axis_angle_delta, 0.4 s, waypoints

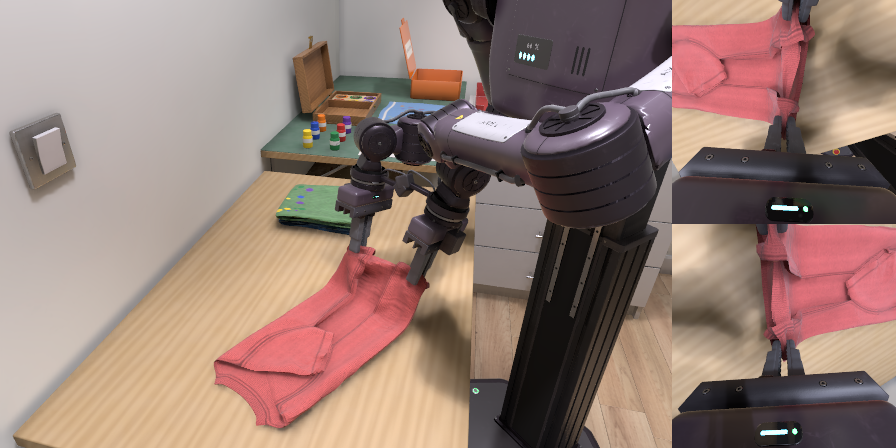R 321 -209 90, 20 6 -98, 95 25 20, 8. L 286 -74 89, 25 -13 -96, -94 -26 -21, 7. Base. Camera 743 447 595, -43 -75 -51, -86 50 -1

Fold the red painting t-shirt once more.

right position: 2.7 0.7 3.0; rotation: 0.23 -0.97 0.08 0.3; gripper: 0.8
left position: 2.7 0.7 3.0; rotation: 0.28 -0.96 0.00 3.5; gripper: 0.4
base: 0.0 0.0 0.0
